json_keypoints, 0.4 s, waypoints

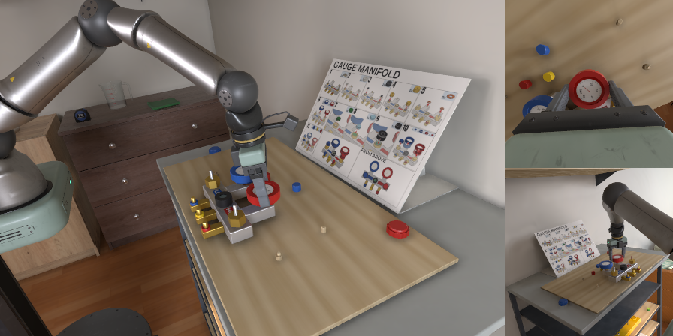R 575 -328 76, 12 -5 -99, -43 -90 0, 73. Camera 349 -864 439, 32 83 -46, 91 -41 -11
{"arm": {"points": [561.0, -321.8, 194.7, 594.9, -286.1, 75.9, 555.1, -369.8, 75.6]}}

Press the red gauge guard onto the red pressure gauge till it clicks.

{"arm": {"points": [562.3, -321.5, 193.7, 598.3, -279.6, 74.4, 552.0, -376.6, 74.8]}}
